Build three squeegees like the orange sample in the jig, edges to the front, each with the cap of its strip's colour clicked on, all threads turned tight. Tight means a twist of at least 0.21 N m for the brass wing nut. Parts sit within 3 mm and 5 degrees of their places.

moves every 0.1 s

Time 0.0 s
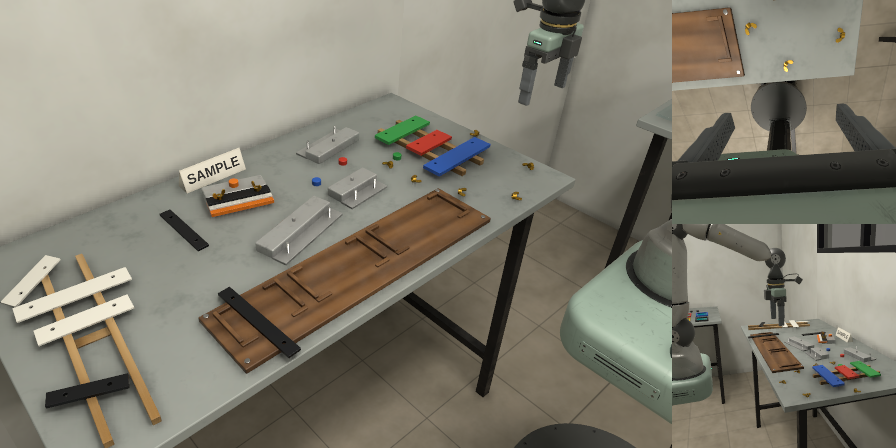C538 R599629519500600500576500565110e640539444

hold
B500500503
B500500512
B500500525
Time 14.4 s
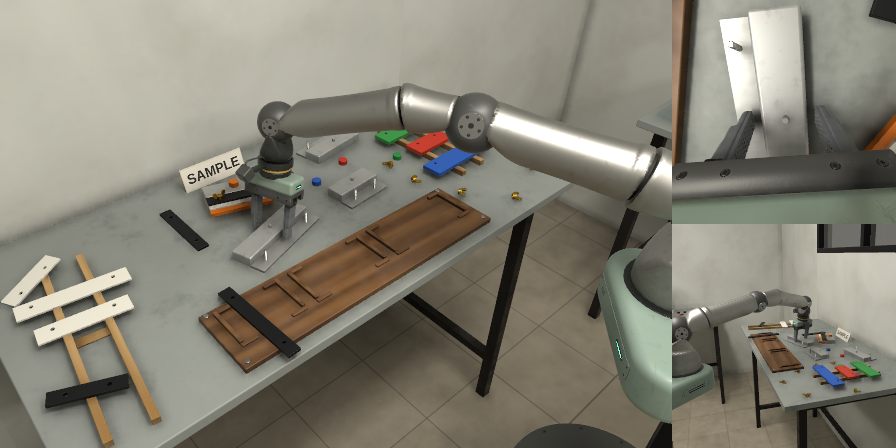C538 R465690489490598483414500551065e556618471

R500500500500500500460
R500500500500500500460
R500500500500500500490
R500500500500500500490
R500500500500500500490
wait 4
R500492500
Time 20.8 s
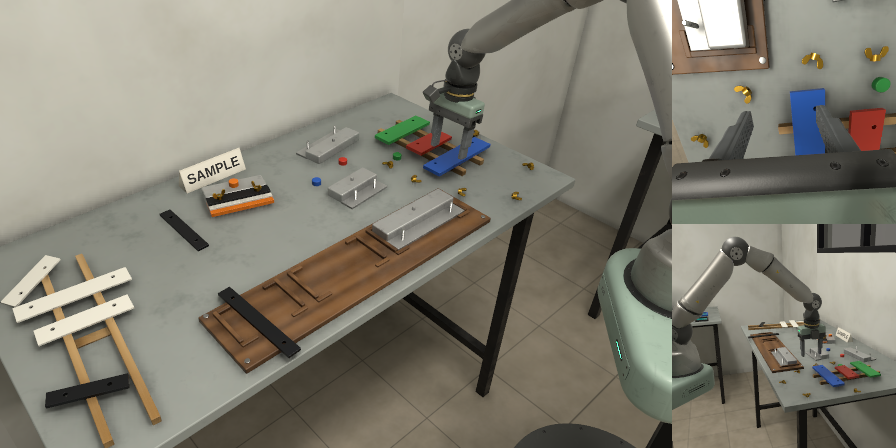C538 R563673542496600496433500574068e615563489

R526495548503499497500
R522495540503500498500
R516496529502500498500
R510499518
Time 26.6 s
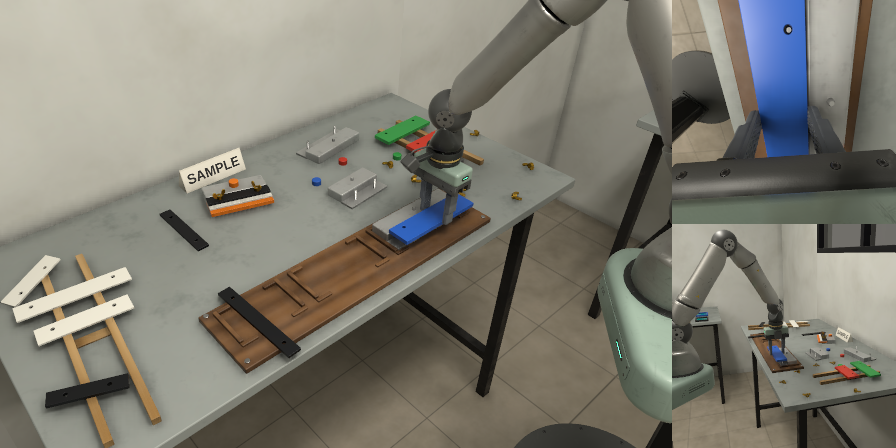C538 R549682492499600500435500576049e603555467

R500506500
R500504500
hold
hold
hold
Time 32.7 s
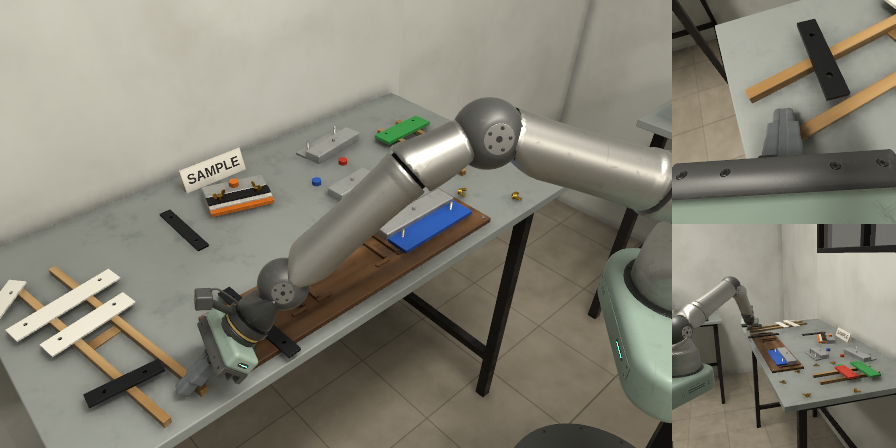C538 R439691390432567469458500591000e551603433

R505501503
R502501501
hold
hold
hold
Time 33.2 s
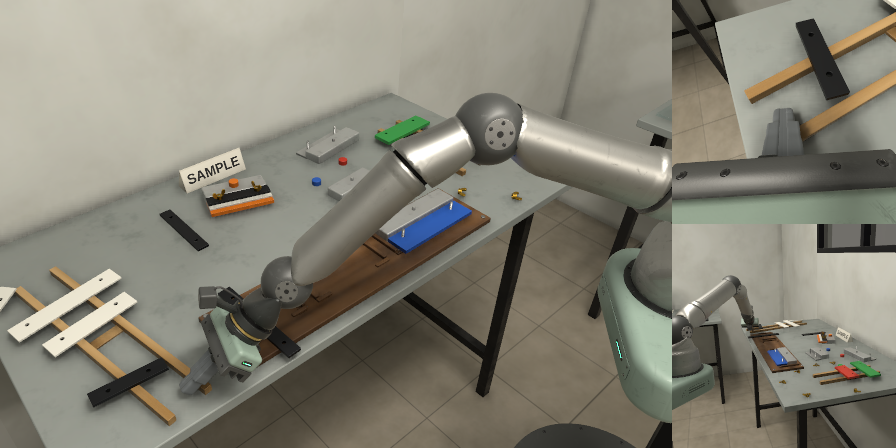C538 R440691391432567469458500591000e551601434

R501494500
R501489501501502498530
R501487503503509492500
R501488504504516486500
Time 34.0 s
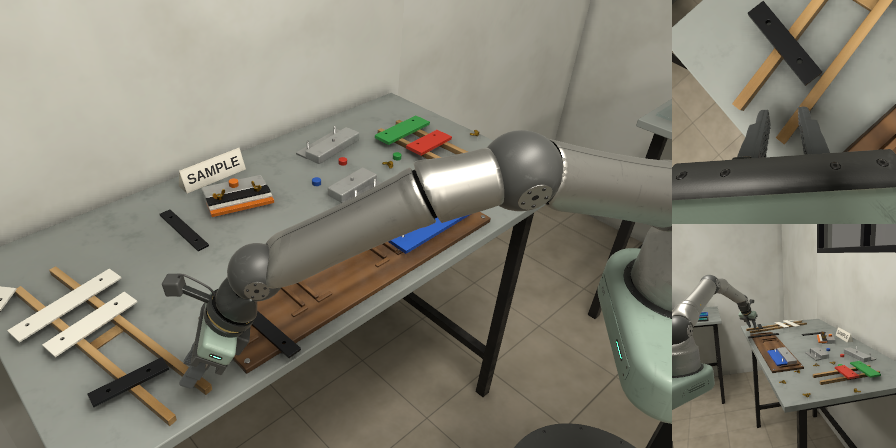C538 R442684394451587500501501600030e555602404

R503496505500533493500
R503497504500533498500
R502496504501530501500
R501497503501524503500
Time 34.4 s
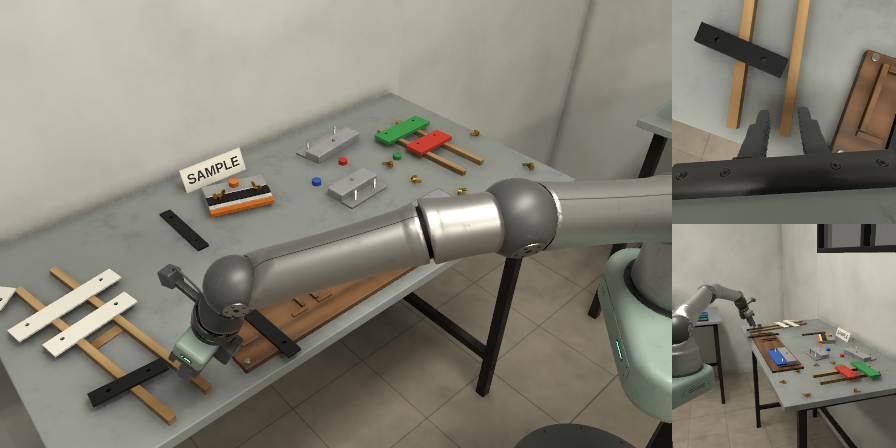C538 R443682396462590521548500588030e553614397

R500498503501517503500
R500498502501510502500
hold
R500500500500501500500
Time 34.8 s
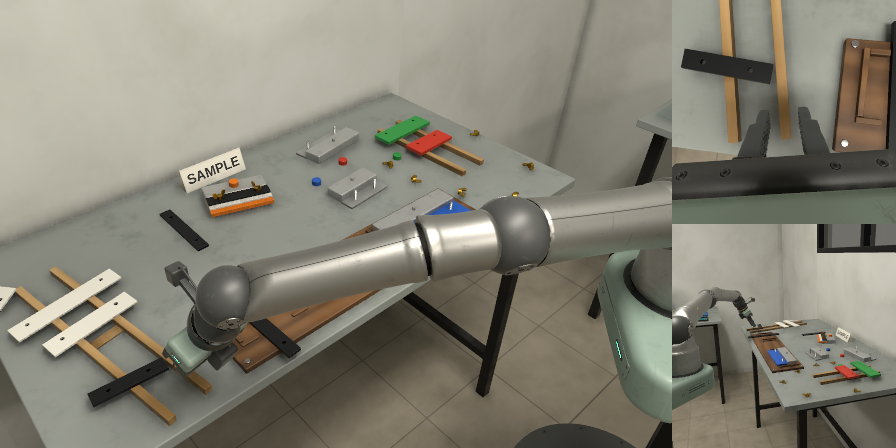C538 R443682397463588529563500578030e553619397

hold
hold
R500505500
R500511500500501500500
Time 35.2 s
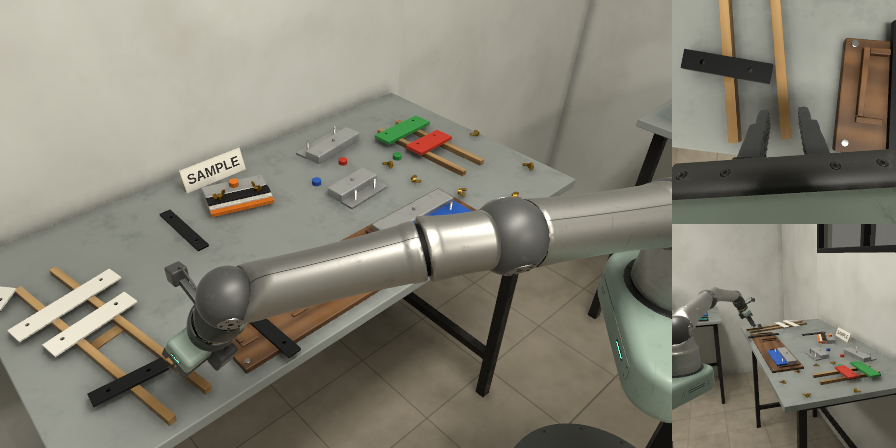C538 R443682397463588529563500578030e553620397

R500517500
R500520501
R500517501
R500512500
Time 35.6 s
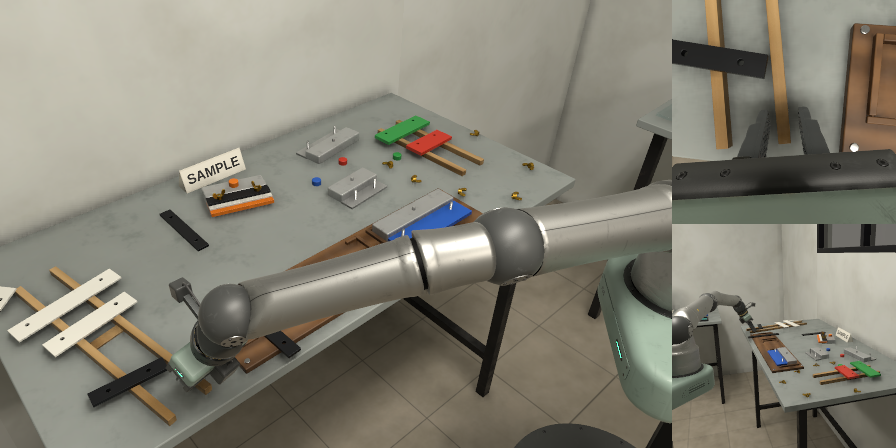C538 R443690397464588530564500577030e552624397

hold
R500501500
R500500500500500500470
hold
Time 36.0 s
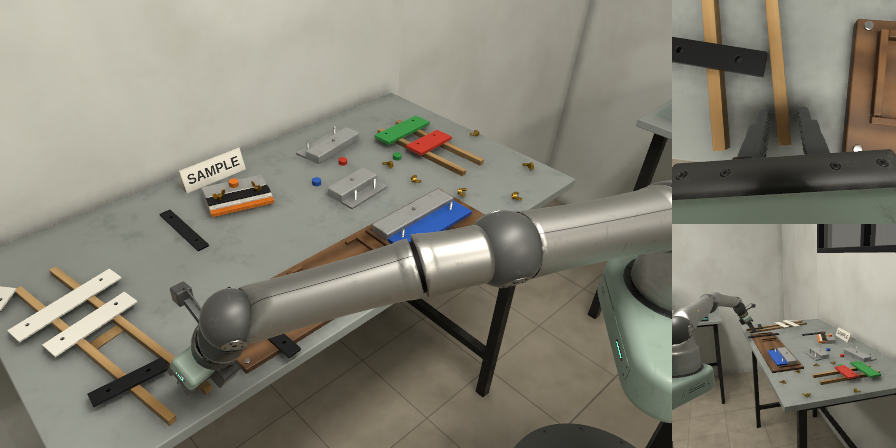C538 R443691397464588530564500577022e552625397

hold
hold
hold
R502500498500501500500
R504500496500502500500
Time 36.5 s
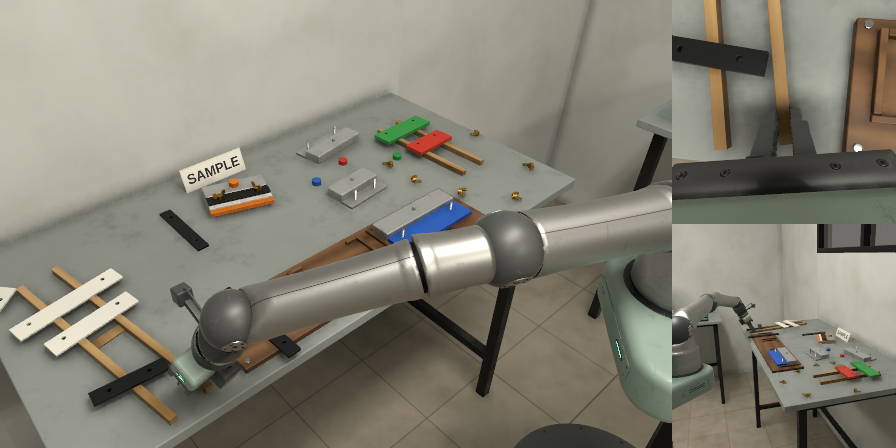C538 R444691396464588530564500577013e552625397

R508500492500504500500
R512500489500505500500
R516500485500506500500
R518500482500508500500
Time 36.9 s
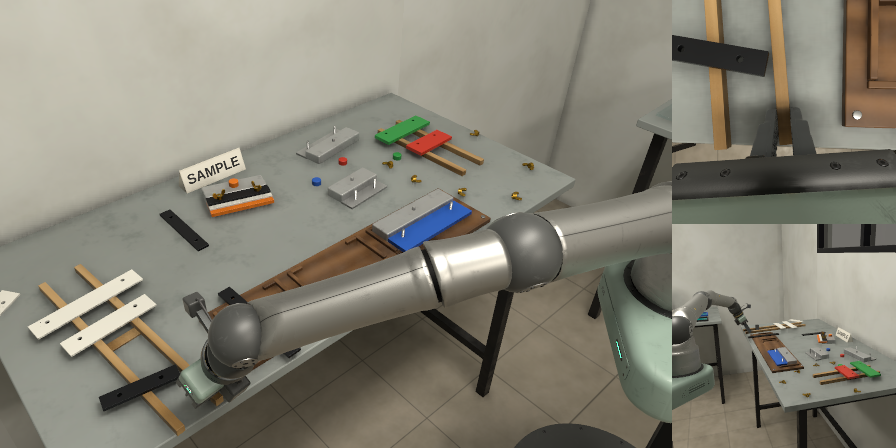C538 R449691391467588533571500571013e555621391

R520500481500509500500
R520500481500509500500
R519500482500508500500
R516500484500507500500
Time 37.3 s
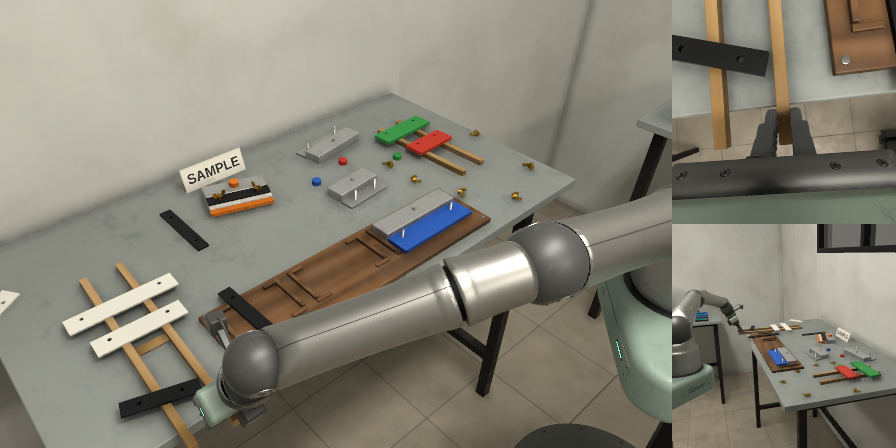C538 R457691384471588537579500562013e560619383

R514500487500506500500
R510500490500505500500
R507500494500503500500
R504500496500502500500
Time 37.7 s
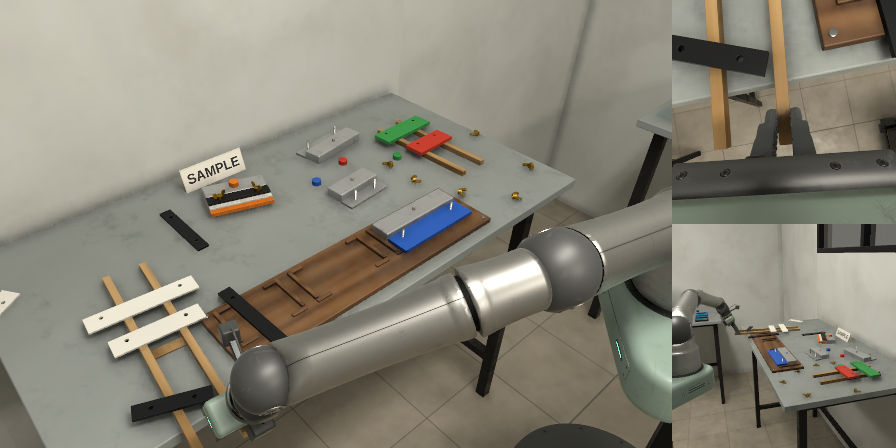C538 R462691379474588539583500555013e562618379

hold
hold
hold
R500501500500500500517
hold
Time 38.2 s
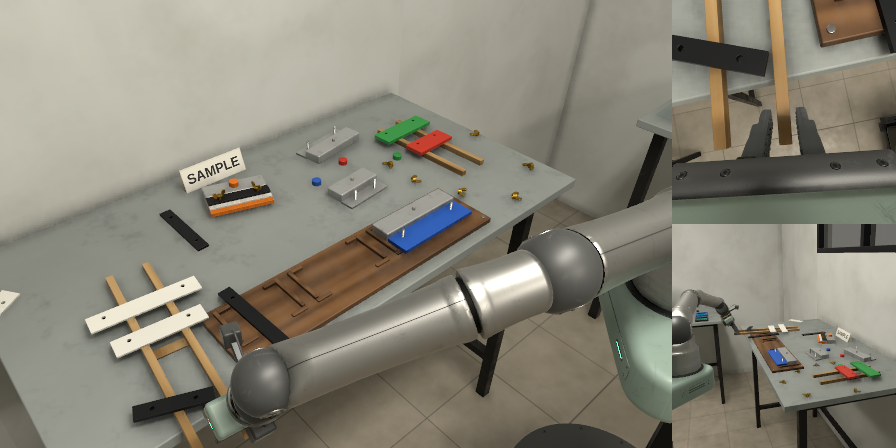C538 R462692379474588540584500555030e562618379

hold
hold
R500496500
R500489500
R498481505497503498526
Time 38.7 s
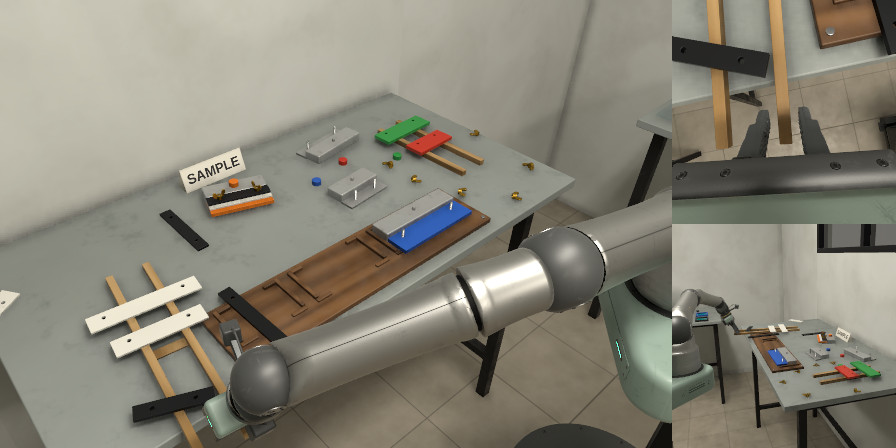C538 R462689379474588540584500555030e562617379

R496476513494508496500
R495480526489515495500
R496490537484522493500
R497497544481527493500
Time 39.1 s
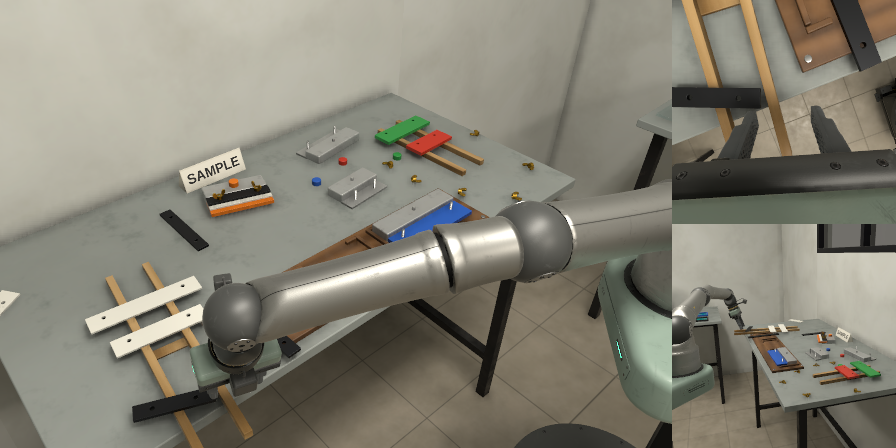C538 R461681389489595529594501535056e555617393

R497500545479529495500
R494498543477529497500
R489497541477528500500
R484498541478528502500
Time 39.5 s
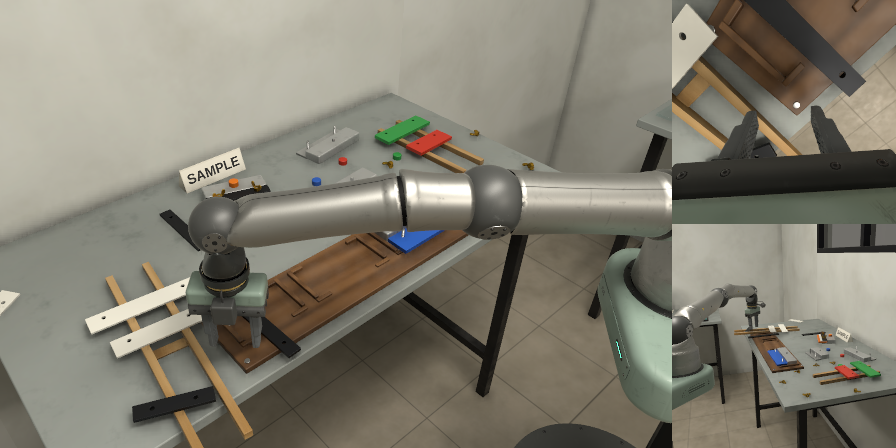C538 R457681408499600497600501491056e548617415

R479496539478528505500
R473497541479529507500
R468496542480529510500
R465496543481528512500
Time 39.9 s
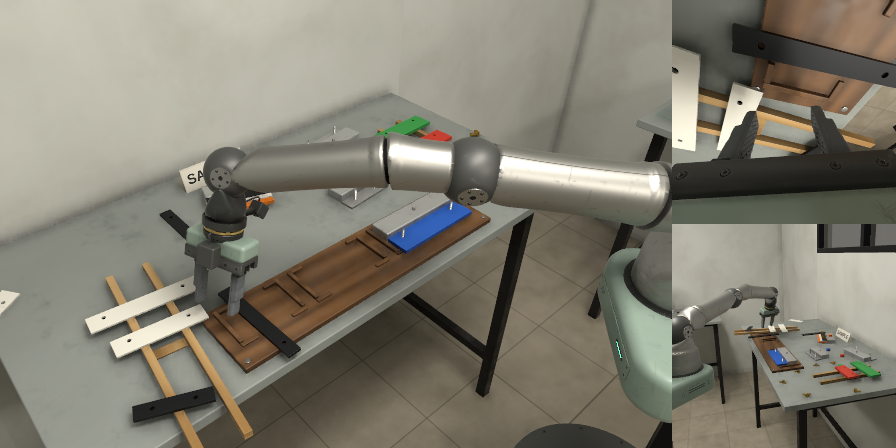C538 R446679426481593469586500448056e547617434

R465495543483526513500
R469496539487523512500
R478497532490519511500
R486497523494514509500
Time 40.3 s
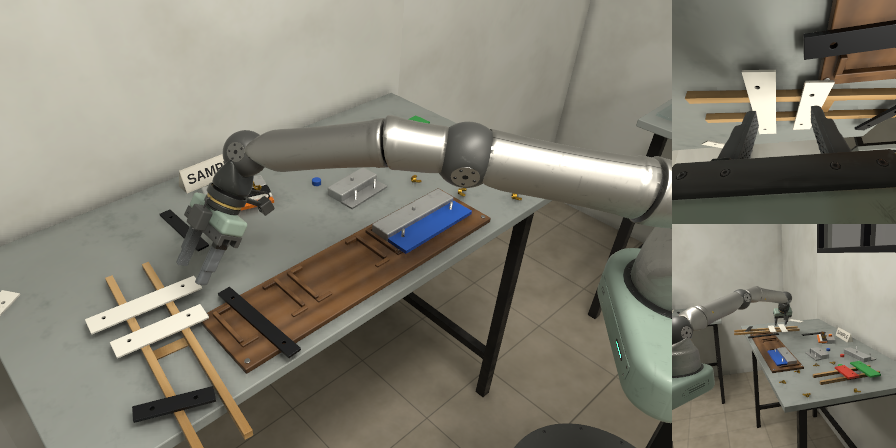C538 R433677444453580462562499422056e548617445

R492498514497509506500
R496500507499504503500
R498500502
R499499500500500501500
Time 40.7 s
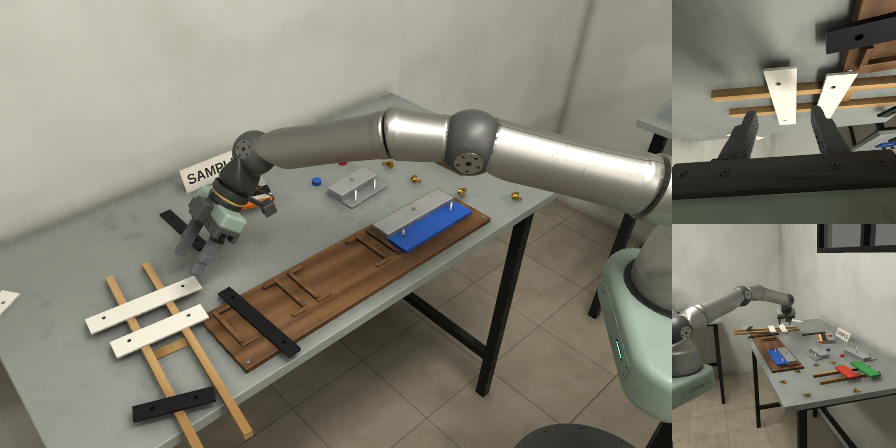C538 R431676448446576464555500417056e549614446

hold
hold
R500507500
R500515500
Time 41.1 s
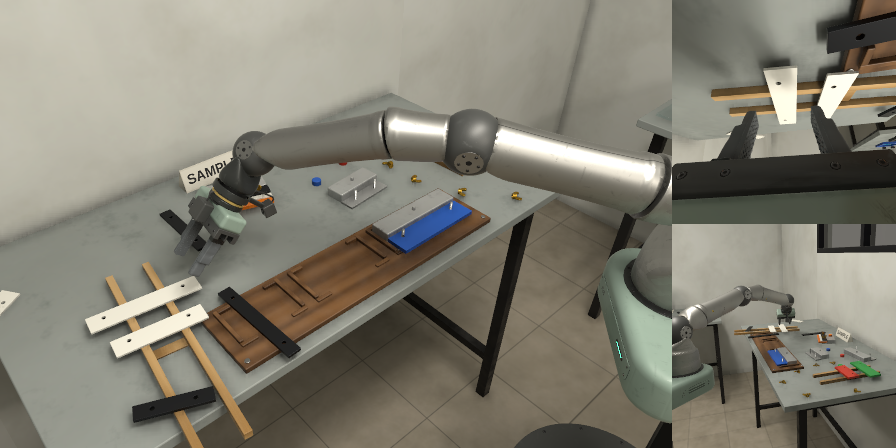C538 R431677448445575464555500417056e549614446

R501522500
R501524500
R500521500
R500514500
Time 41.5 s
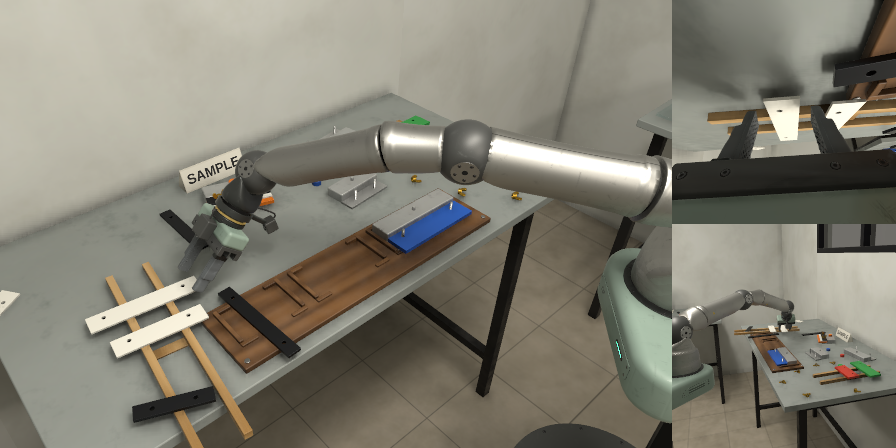C538 R431687448445575464555500417056e548619447

R501507500
R500502501
hold
R500500500500500500460
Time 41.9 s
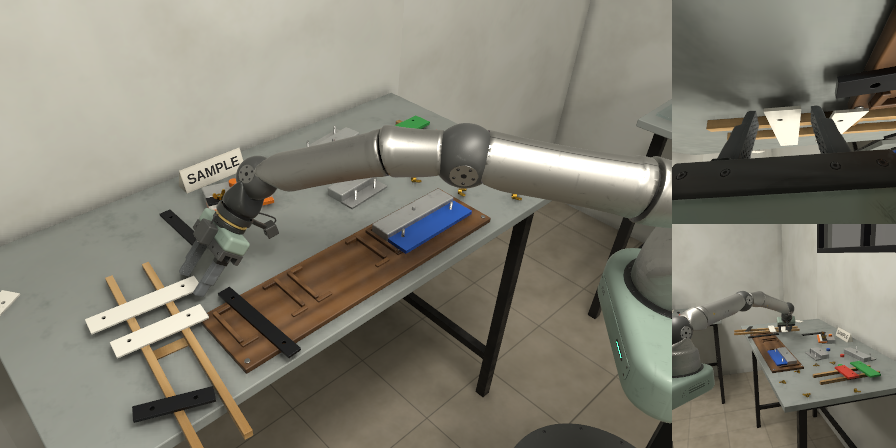C538 R431689448445575464555500417056e548620447

R500500500500500500460
R500500500500500500460
R500500500500500500490
R500500500500500500490
R500500500500500500490
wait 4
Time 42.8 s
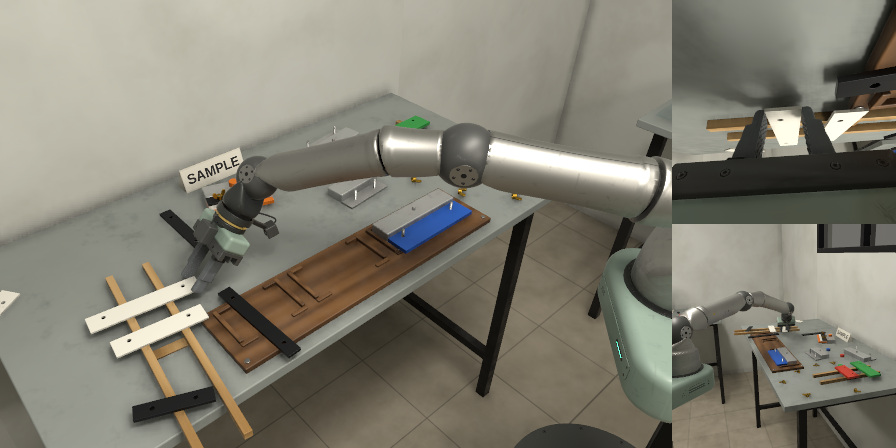C538 R431689448445575464555500417037e548620447

R501493500
R504485502e501485496
R516481508
R531482513500499500500
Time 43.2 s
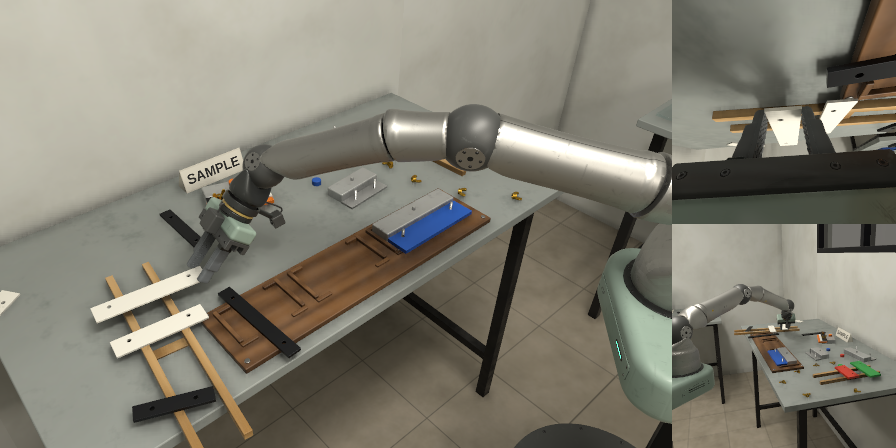C538 R436683450445575464555500417037e549612446

R545486520
R554494523500498499500
R557497524
R558497525500498499500
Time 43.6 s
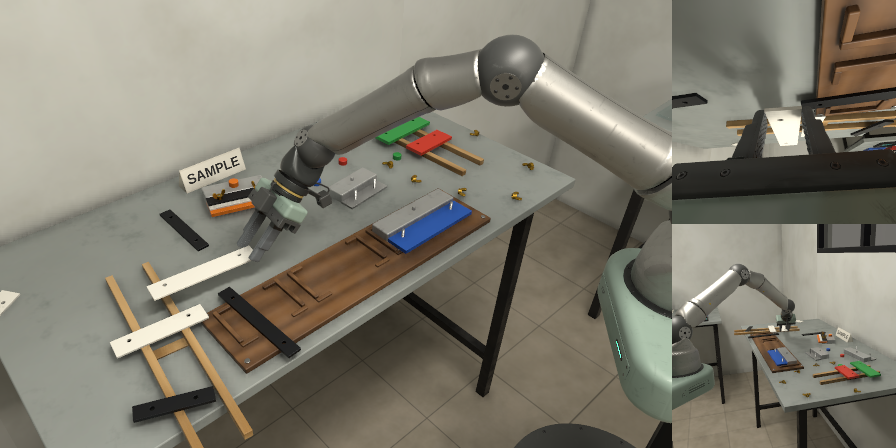C538 R460679460446575463557501418037e560588452

R558497525
R557498525500498500500
R557497525499498500500
R558497526499498499500
